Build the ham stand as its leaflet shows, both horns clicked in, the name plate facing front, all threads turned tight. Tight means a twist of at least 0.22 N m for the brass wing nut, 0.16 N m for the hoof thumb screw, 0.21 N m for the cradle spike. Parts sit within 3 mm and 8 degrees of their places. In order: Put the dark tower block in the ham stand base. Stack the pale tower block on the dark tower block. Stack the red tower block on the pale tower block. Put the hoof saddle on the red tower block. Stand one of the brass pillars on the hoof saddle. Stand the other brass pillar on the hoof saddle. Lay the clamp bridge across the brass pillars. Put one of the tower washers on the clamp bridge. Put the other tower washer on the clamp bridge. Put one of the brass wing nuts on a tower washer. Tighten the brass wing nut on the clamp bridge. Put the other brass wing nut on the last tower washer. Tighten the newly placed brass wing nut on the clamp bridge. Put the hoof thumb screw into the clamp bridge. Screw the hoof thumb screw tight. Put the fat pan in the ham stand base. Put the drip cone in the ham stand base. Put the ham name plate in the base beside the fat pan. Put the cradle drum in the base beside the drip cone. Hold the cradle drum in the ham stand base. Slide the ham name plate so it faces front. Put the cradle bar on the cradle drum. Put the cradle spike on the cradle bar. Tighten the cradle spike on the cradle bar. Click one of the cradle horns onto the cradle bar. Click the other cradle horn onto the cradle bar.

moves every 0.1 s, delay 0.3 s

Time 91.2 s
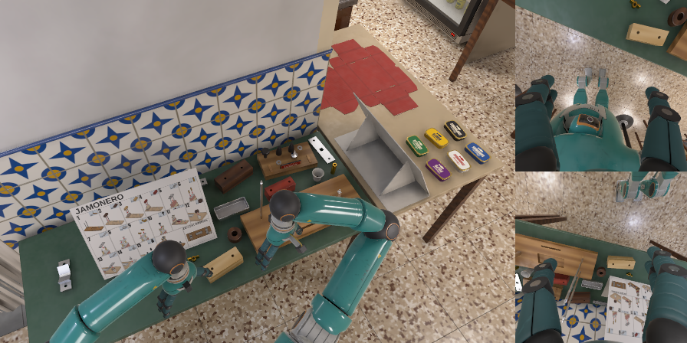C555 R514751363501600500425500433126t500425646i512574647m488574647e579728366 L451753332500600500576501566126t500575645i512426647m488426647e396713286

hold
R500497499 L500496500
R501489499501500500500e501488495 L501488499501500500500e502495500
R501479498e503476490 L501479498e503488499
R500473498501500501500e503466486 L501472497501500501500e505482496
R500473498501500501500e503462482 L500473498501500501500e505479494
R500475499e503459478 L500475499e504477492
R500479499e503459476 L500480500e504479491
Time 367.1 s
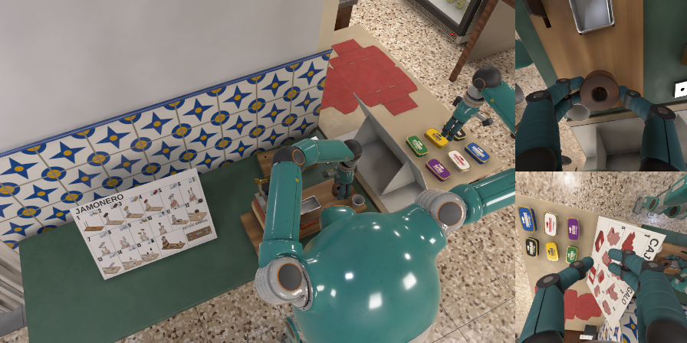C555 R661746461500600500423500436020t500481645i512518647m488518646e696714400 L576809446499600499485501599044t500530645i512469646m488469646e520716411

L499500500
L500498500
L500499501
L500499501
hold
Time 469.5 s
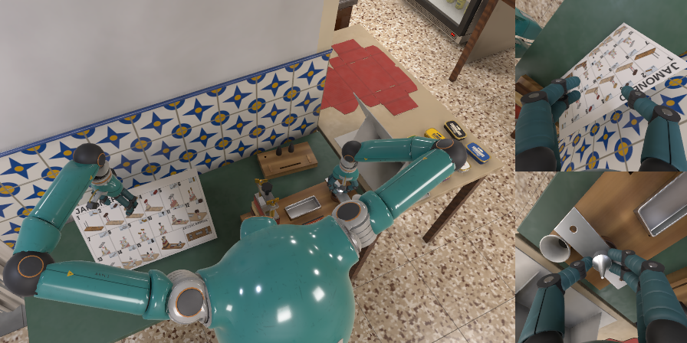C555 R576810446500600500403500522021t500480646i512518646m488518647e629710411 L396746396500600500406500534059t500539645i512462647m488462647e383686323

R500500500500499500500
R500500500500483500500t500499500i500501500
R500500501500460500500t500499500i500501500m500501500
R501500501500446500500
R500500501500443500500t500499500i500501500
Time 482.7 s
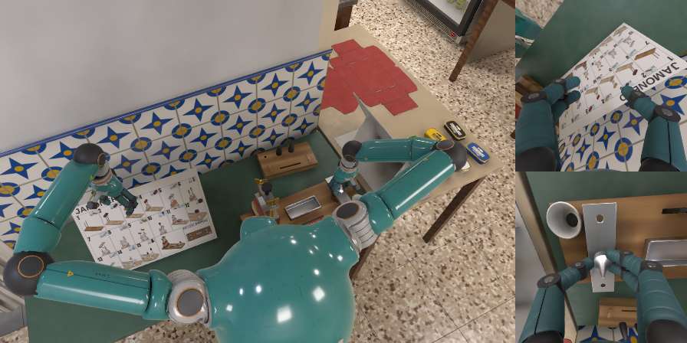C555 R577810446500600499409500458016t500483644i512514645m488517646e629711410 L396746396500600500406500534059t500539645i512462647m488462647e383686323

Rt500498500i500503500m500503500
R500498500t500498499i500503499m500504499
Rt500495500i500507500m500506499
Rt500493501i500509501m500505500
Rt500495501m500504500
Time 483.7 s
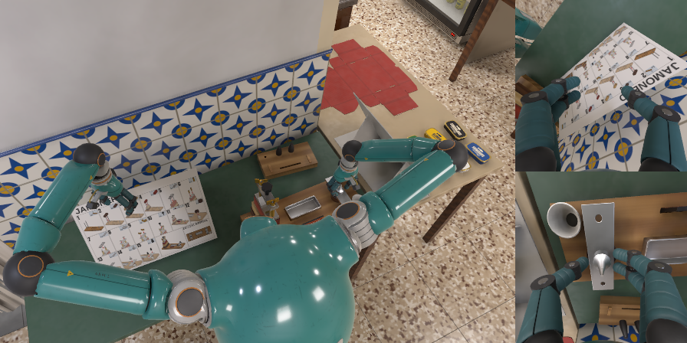C555 R576808446500600500409500459035t500473645i512525646m488525646e630710409 L396747396500600500406500534059t500539645i512462647m488462647e383686323

R475484536499489500500
R468497547500484500500t500499500i500501500m500501500
R465503551500480500500
R465503551500478501500e465521543
R464502551500476501500e462519539
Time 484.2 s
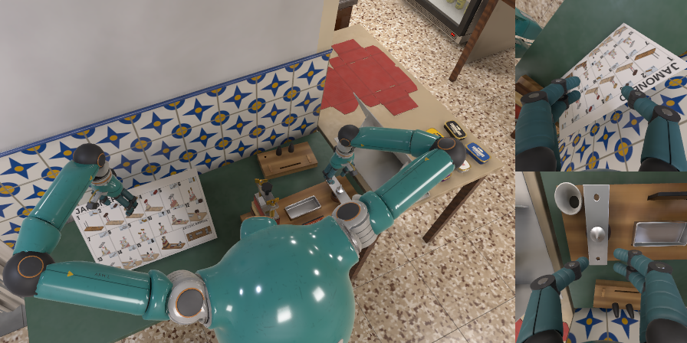C555 R568797457500600500414500449035t500473645i512526646m488526646e624714419 L396746396500600500406500534059t500539645i512462647m488462647e383686323

R464503551500476500500e457518537
R465503551501477500500
R466505550501478500500
R468507547501481500500
R471511541501485500500
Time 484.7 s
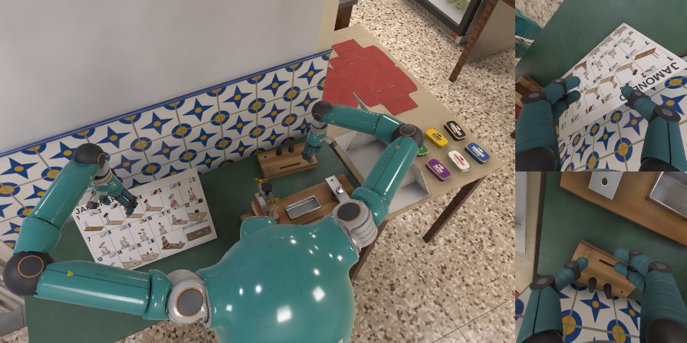C555 R551798482499600498439498421037t500472645i512527646m488527646e607722436 L396746396500600500406500534059t500539645i512462647m488462647e383686322

R481515529501491500500
R490517517
R498512507
R500504502501500500500
R500500500
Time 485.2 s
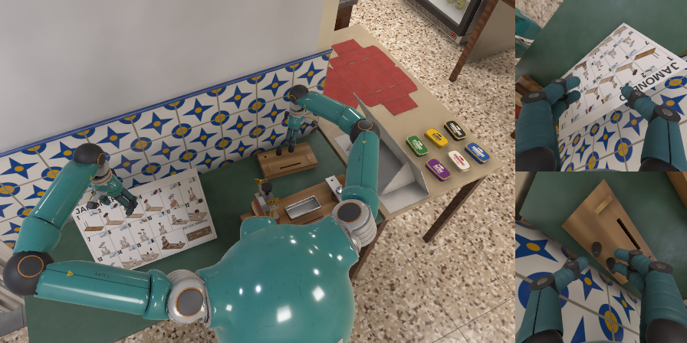C555 R534804504499600497466496406037t500472645i512527646m488527646e581732448 L395747397500600500406500534059t500539645i512462647m488462647e383686323

hold
hold
hold
R501508501
R502517501
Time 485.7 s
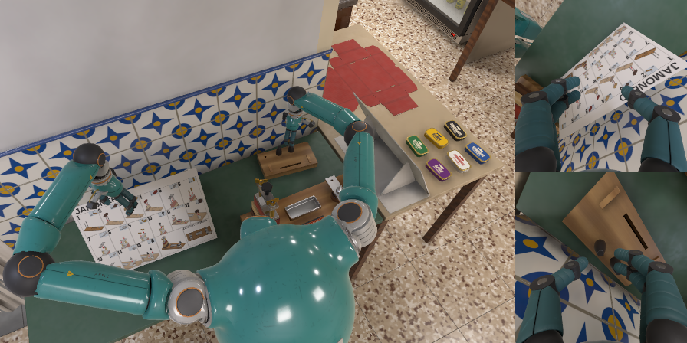C555 R534807505499600497467497406037t500472645i512527646m488527646e579734448 L396746396500600500406500534059t500539645i512462647m488462647e383686323

R502525501
R502527501
R501524501
R501518500
R500509500
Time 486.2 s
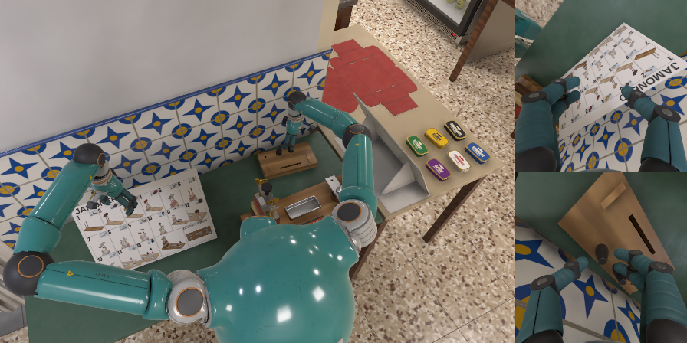C555 R534814506499600497467497406037t500472645i512527646m488527646e578737448 L396747396500600500406500534059t500539645i512462647m488462647e383686323

hold
hold
Rt500504500i500497500m500496500
Rt500511500i500489500m500489500
Rt500511500m500489500
Rt500511500i500489500m500489500
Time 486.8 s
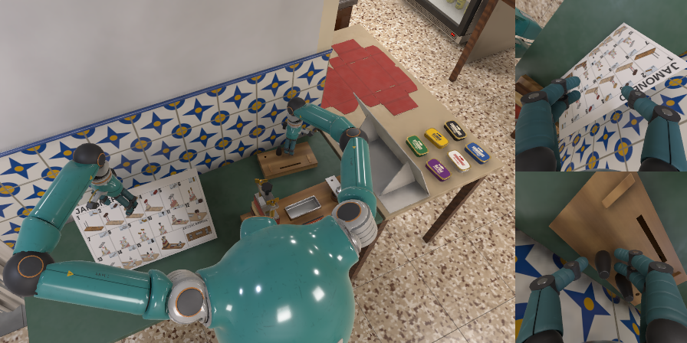C555 R535821506499600497467497406036t500473645i512526646m488526646e576741448 L396746396500600500406500534059t500539645i512462647m488462647e383686323

Rt500502499i500499500m500498499
Rt500509496i500496498m500493497
Rt500517492i500490495m500487494
Rt500521490i500486494m500483493
hold
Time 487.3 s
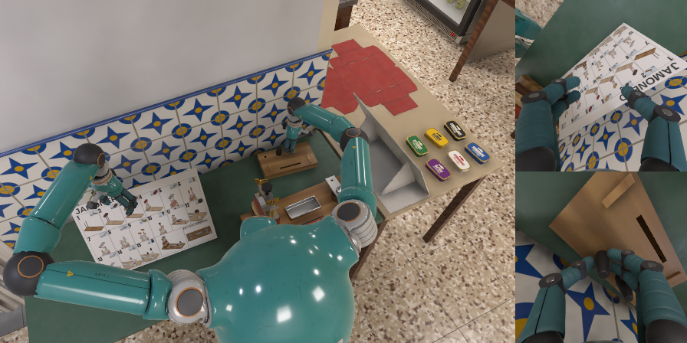C555 R535821506499600498467497406019t500481646i512517647m488518647e576741448 L396746396500600500406500534059t500539645i512462647m488462647e383686323

Rt500521490i500485494m500481492
Rm500481493
Ri500485495
hold
R500498500
R500490500
